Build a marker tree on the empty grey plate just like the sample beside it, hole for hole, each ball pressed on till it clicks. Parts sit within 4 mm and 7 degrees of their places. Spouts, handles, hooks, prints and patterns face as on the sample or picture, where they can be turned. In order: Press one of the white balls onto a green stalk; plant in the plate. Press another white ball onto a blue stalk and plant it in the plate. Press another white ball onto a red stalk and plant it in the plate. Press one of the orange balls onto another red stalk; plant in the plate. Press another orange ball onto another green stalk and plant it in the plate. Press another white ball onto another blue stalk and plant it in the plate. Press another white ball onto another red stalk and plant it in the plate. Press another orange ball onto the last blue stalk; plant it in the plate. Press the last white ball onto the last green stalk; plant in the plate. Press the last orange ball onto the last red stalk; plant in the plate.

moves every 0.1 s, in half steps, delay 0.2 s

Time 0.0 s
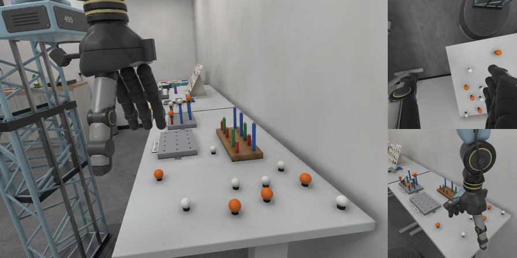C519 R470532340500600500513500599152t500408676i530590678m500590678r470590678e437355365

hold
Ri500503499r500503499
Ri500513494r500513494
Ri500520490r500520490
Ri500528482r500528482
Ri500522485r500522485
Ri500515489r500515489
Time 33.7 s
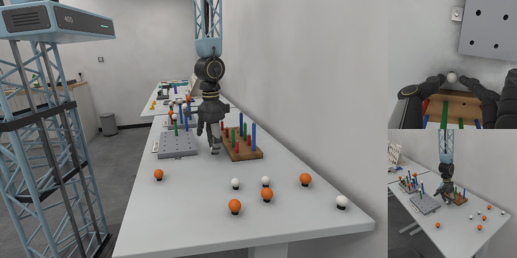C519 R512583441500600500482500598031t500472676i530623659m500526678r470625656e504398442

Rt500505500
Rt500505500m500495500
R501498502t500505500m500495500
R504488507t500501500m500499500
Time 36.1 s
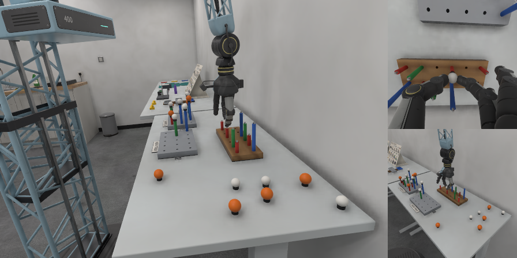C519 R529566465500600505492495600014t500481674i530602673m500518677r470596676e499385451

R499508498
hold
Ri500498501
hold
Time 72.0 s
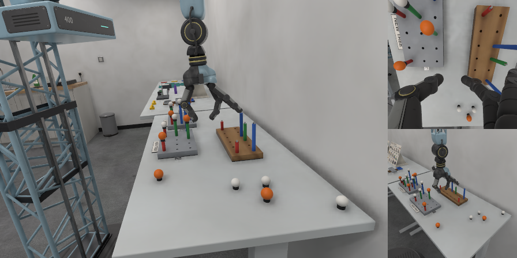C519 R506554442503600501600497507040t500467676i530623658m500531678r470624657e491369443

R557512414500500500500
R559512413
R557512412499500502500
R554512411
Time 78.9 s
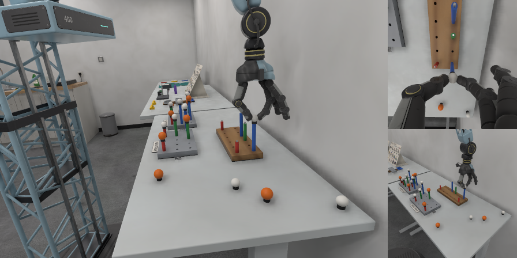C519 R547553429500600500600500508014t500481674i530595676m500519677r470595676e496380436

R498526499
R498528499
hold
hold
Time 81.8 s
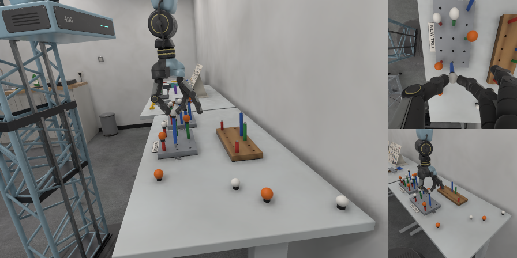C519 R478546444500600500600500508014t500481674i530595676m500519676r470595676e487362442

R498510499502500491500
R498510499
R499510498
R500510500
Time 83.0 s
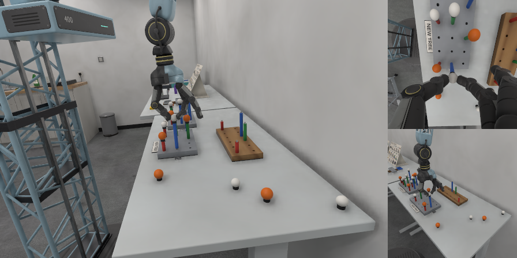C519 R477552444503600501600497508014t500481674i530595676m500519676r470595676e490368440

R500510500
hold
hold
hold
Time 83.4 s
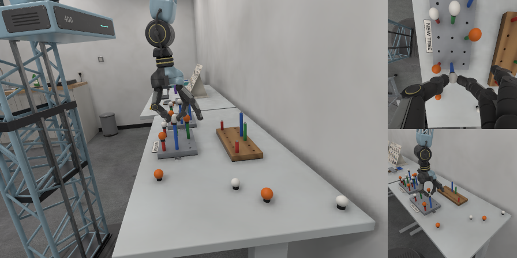C519 R477553444503600501600496508014t500481674i530595676m500519676r470595676e491369439

R500504500t500520491m500468485
R500502500t500502499m500496499
R500502500t500499500m500500501
R498502501m500500499
Rt500499500m500500499
R500500500
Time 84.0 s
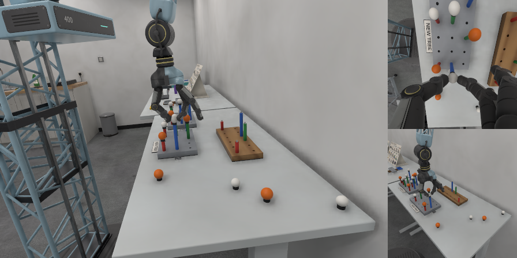C519 R477553444504600501600496508017t500480674i530595676m500520677r470595676e491369439

R500494500t500496500m500503500
R500488500t500492501i500514493m500506501r500514493
R499474498t500491501i500517491m500507501r500517491
R503464495t500494501i500517490m500504501r500519488
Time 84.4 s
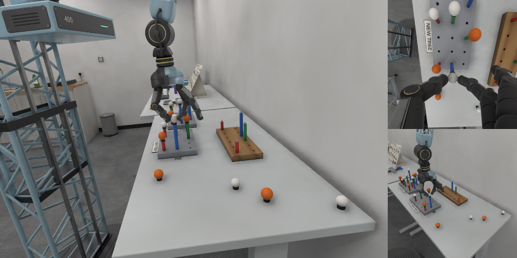C519 R477553444503600501600497508021t500478674i530595676m500522677r470595676e491369440

R513472480t500497501i500516489r500516489
R529492461i500514489r500513490
R545514438t500499501
R558528422i500506495r500506495
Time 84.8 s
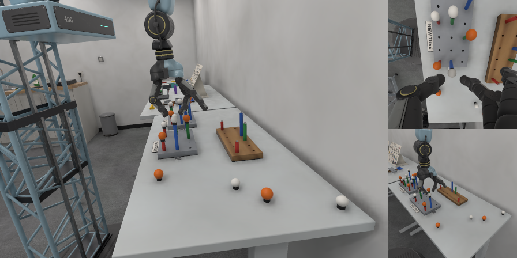C519 R478547442504600501600496508034t500471675i530613666m500528678r470614665e487362439

R562536417
R562538417499500502500
R562540417
R562540417
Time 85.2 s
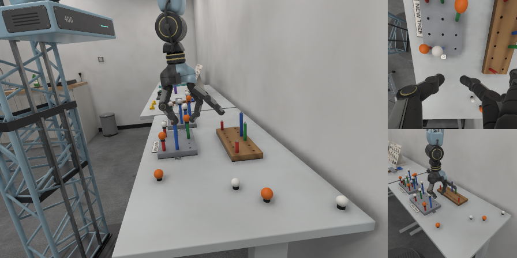C519 R490552427503600501600497508035t500470676i530624657m500528678r470624657e488367425

R560542417
R562540417500500500500
R562540417
R560540417498502501500
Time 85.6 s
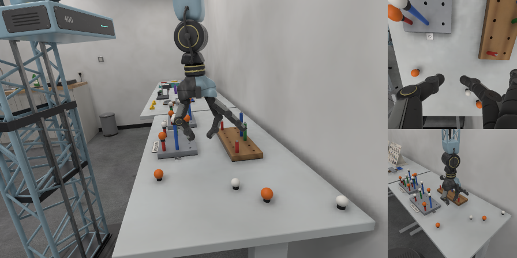C519 R503560409502600501600498508035t500470676i530624657m500528678r470625657e489376412

R558540418
R556538425500500500500
R546530440
R532522456
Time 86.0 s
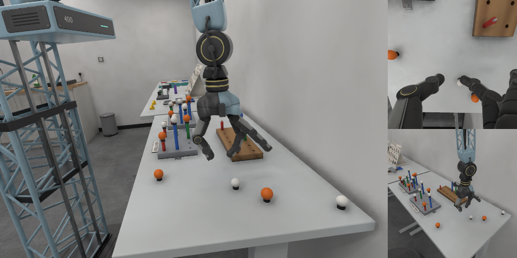C519 R516569392500600500600500507035t500470676i530624657m500528678r470625657e490387400

R517510479
hold
hold
hold
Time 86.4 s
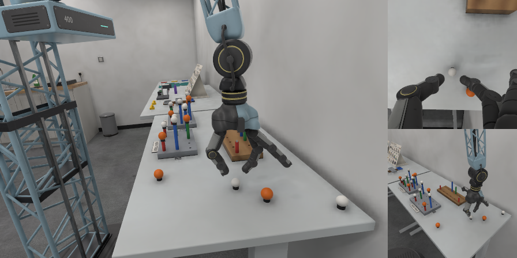C519 R523574382500600501600500507035t500470676i530624657m500528678r470625657e490395393

hold
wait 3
R500510500t500501500
R498522499t500503499m500497499r500499501
R498530499t500511497i500496504m500485496r500495504
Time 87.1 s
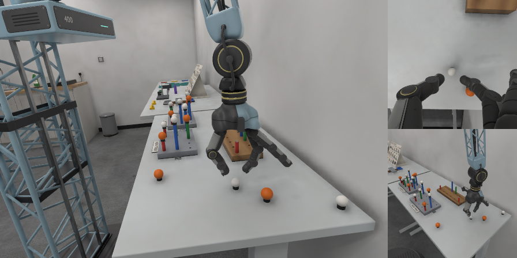C519 R523574382500600500600500507035t500470676i530624657m500528678r470625657e490394393

R500530500t500501500i500501500m500499500r500500501
R500526500t500509498i500497503m500488497r500497503
R501522502t500496501i500502498m500507502r500503498
R500514500m500505502
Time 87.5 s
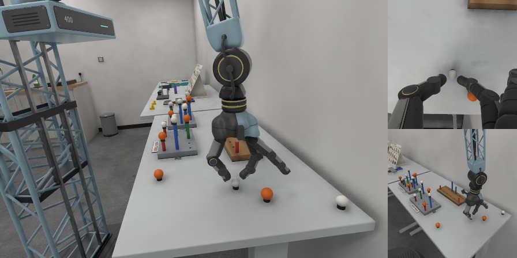C519 R523579382500600501600500507021t500475675i530623659m500519676r470622659e491399392

R500506500
R500502500t500497501
hold
Ri500503497
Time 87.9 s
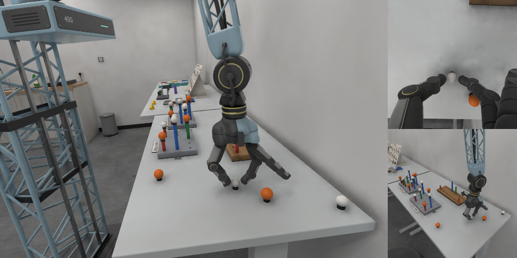C519 R523583382500600500600500507028t500473675i530623659m500525678r470624658e492402392

hold
Rt500502500i500502498m500498500
R498502501t500505500m500495500
R498502499
Rt500505500m500495500
R498500501t500505500m500495500
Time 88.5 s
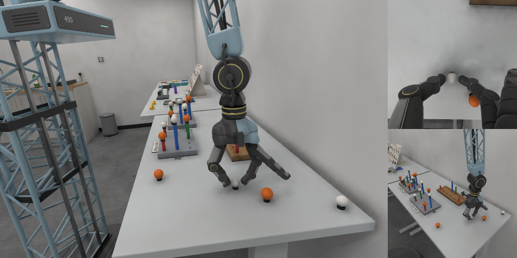C519 R523583382500600500600500507026t500474676i530622659m500523678r470624658e492403392

Rt500505500m500495500
R501498502t500513495i500501499m500478491r500499501
R503484510t500527487i500498502m500458476r500495504
R504466522t500538478i500494505m500445460r500491507
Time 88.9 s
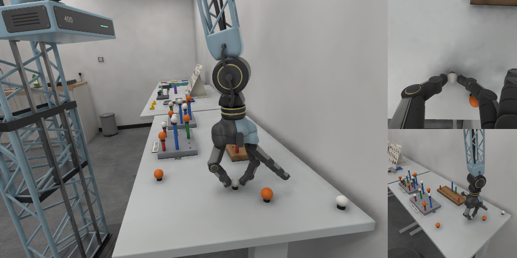C519 R522583382500600500600500507020t500477676i530622660m500520679r470624658e492403392

R509454549i500492506m500446461r500491507
R514452573t500537479i500491506m500445461r500492506
R518456590i500494504r500492505
R520458596i500498501r500492505
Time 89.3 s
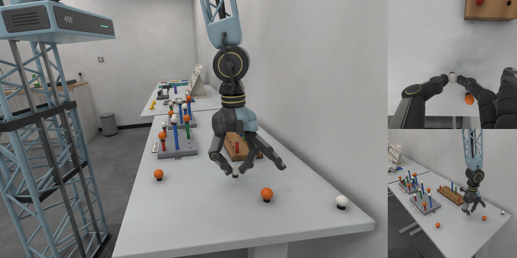C519 R524576389501600501600499507015t500480675i530613666m500519678r470616664e492397396

R520460598r500492505
R518462597i500503498r500492505
R518468595r500492505
R518474588m500444460r500492504
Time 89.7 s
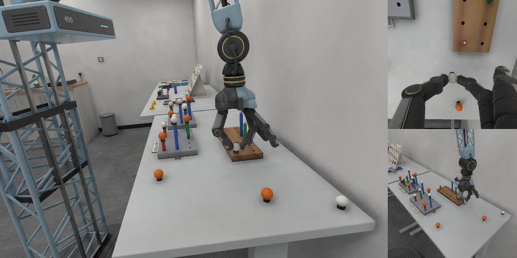C519 R528567409501600500600499507015t500480675i530604673m500519678r470606670e495388413

R515488569
R511502547
R506506521r500496501
R502502506
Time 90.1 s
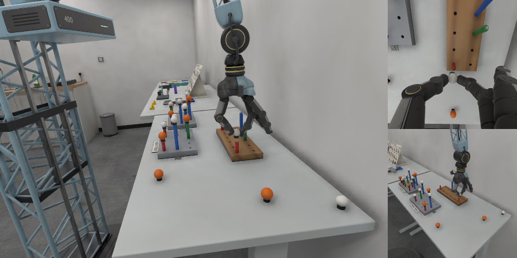C519 R531563426500600500600500507015t500480675i530604673m500519678r470598675e497383429

hold
hold
R498506499501500496500
R498512499500500492500
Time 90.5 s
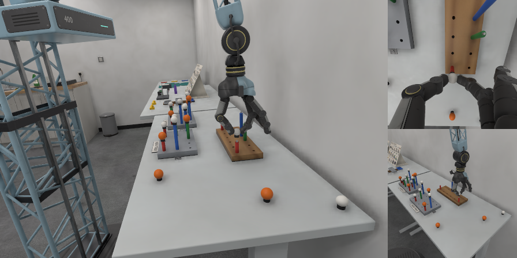C519 R532563428500600500600500507015t500480675i530604673m500519678r470594676e498384431

R497512497500500492500
R499512498
R500512500
R498512501
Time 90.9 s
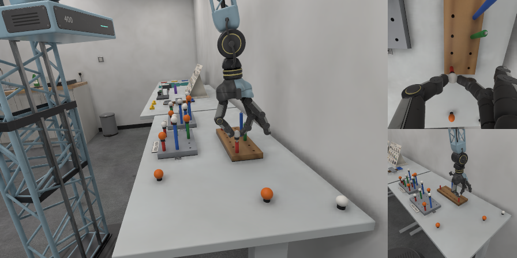C519 R532565428505600500600495507015t500480675i530605672m500519678r470594676e498385430

R500506500
hold
hold
hold
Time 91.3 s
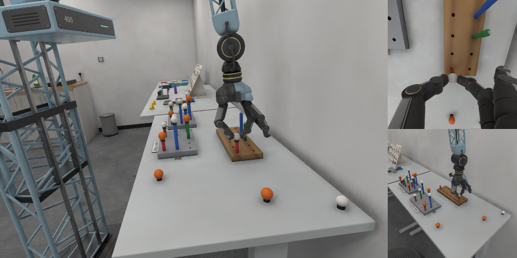C519 R532568428505600500600495507015t500480675i530605672m500519678r470594676e499387430

R500506500
R500510500
R500514500
R500520500
R500524500
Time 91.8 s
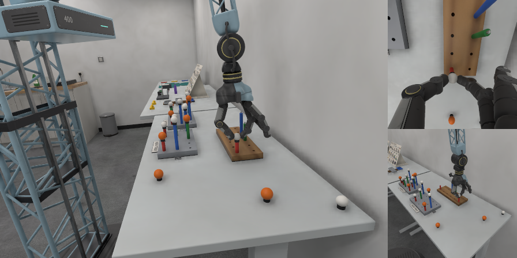C519 R532568428505600500600495507015t500480675i530605672m500519678r470594676e499387430

R500528500
R498528501m500444461
hold
hold
